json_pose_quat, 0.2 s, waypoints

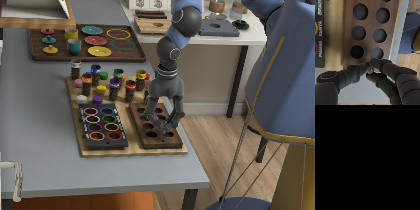R 528 291 89, -8 -3 -100, -96 -25 9, 0, tips 0 -13 175, 15 13 177, -15 7 177. Base. Camera 727 1701 960, -10 -86 -49, -99 4 13
{"arm": {"position": [0.528, 0.291, 0.089], "rotation": [0.038, 0.790, -0.611, -0.023], "gripper": 0.000, "thumb": [0.000, -0.013, 0.175], "index": [0.015, 0.013, 0.177], "middle": [-0.015, 0.007, 0.177]}, "base": [0.000, 0.000, 0.000]}

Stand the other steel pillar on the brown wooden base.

{"arm": {"position": [0.527, 0.307, 0.083], "rotation": [0.033, 0.790, -0.612, -0.024], "thumb": [0.000, -0.007, 0.172], "index": [0.015, 0.007, 0.175], "middle": [-0.015, 0.004, 0.175]}}
